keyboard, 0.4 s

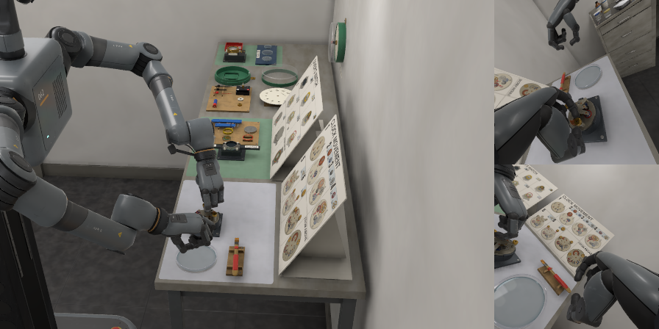R -114 980 1124, 29 95 8, 92 -30 25, 11, tips 17 27 107, 26 66 109, 6 43 75, -13 40 66. L -111 1044 1373, -1 100 1, -36 -2 93, 7, tips 17 -30 107, 25 -63 109, 6 -44 75, -13 -40 67. Base. Camera 1092, 0 55 84, 100 -1 0

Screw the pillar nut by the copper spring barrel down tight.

L> a2 r1 w2 q38 x1
